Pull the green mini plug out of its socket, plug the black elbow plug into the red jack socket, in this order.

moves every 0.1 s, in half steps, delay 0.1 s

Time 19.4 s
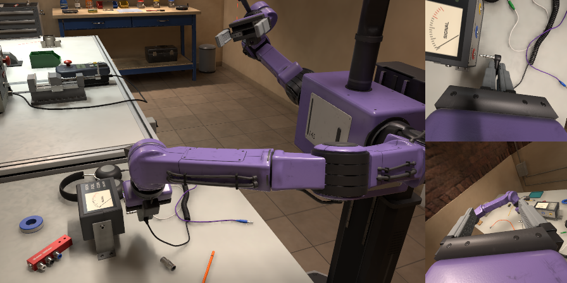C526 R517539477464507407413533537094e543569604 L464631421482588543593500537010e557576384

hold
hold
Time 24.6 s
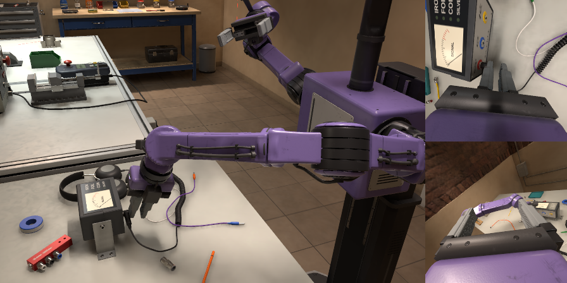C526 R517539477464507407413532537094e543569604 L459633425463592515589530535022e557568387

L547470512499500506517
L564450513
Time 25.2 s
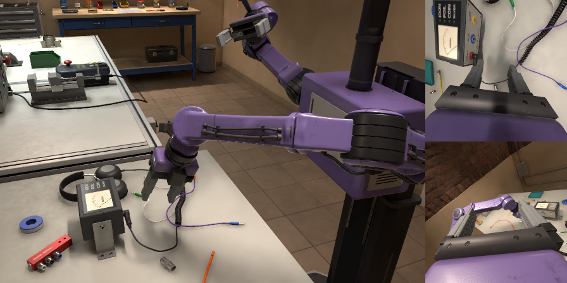C526 R517539477464507407413532537094e543569604 L474620427460591514588533535060e569559380

L542452501
L526470502
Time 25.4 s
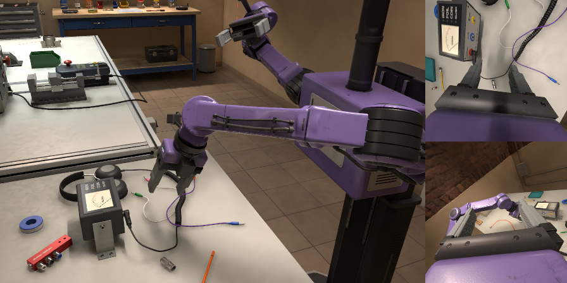C526 R517539477464507407413532537094e543569604 L477615427460591514588533535060e572557379

hold
hold
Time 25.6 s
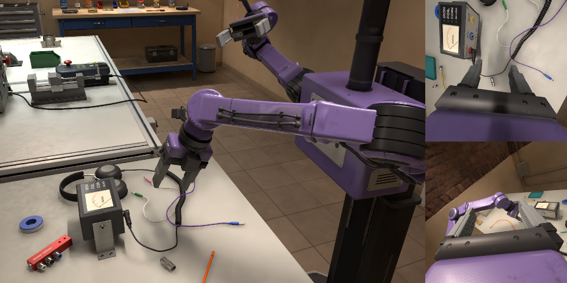C526 R517539477464507407413532537094e543569604 L479614428461591514588533535060e573556378

L500500500500500500500
hold
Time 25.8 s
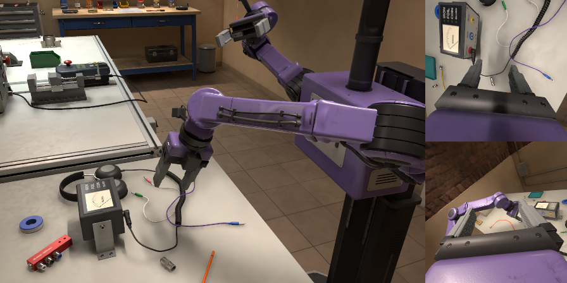C526 R517539477464507407413533537094e543569604 L479614428461591514588532535060e573556378

hold
hold
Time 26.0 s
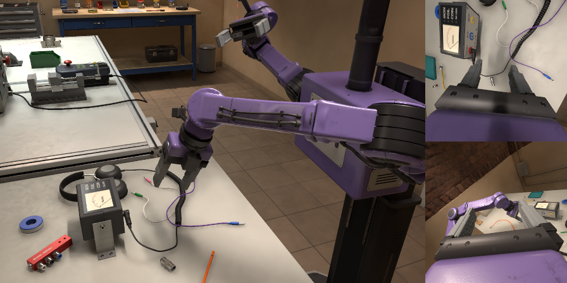C526 R517539477464507407413532537094e543569604 L479614428461591514588533535060e573556378

hold
hold
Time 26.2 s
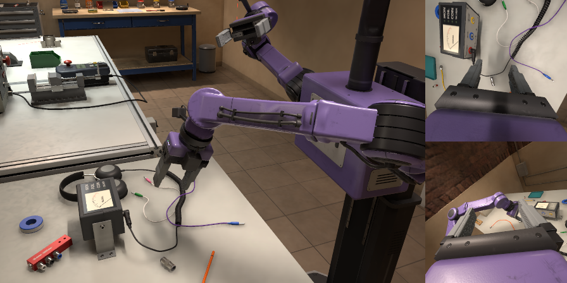C526 R517539477464507407413532537094e543569604 L479614428461591514588533535060e573556378

hold
hold
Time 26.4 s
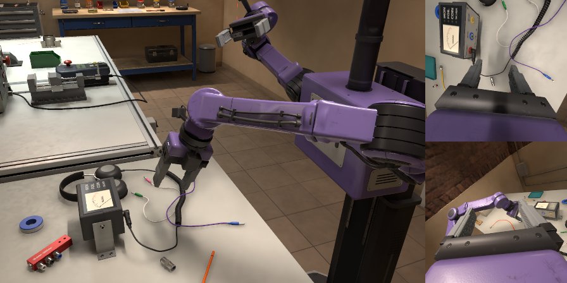C526 R517539477464507407413533537094e543569604 L479614428461591514588533535060e573556378

done
